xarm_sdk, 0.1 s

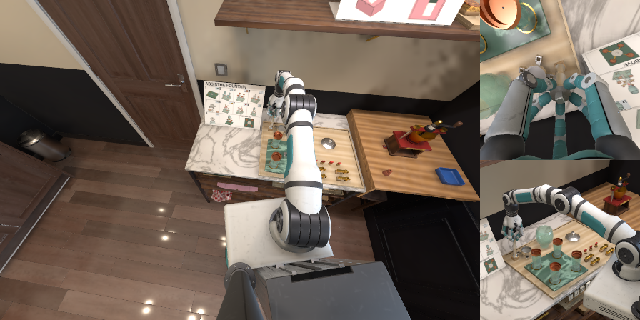R 778 -149 1026, -1 0 -100, 100 0 -1, 30, tips 0 -23 144, 22 -8 144, 14 19 144, -13 19 144, -21 -7 144. Base. Camera 11 177 1792, 50 -6 -86, -13 -99 0
arm.set_servo_cartesian([777.9, -148.9, 1025.9, -179.7, -0.1, 89.7])
arm.set_gripper_position(160)
arm.move_thumb(0.0, -22.8, 144.2)
arm.move_index(22.0, -7.5, 144.0)
arm.move_middle(13.8, 18.6, 144.1)
arm.move_ring(-12.8, 18.6, 144.0)
arm.move_little(-21.2, -6.9, 144.0)
base.move(0.0, 0.0, 0.0)

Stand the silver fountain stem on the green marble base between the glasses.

arm.set_servo_cartesian([777.6, -148.5, 1032.7, -179.7, -0.1, 89.7])
arm.set_gripper_position(79)
arm.move_thumb(0.0, -7.1, 135.7)
arm.move_index(-1.0, 0.3, 130.3)
arm.move_middle(0.1, -0.4, 130.4)
arm.move_ring(1.3, -0.7, 130.4)
arm.move_little(1.8, 0.4, 130.4)
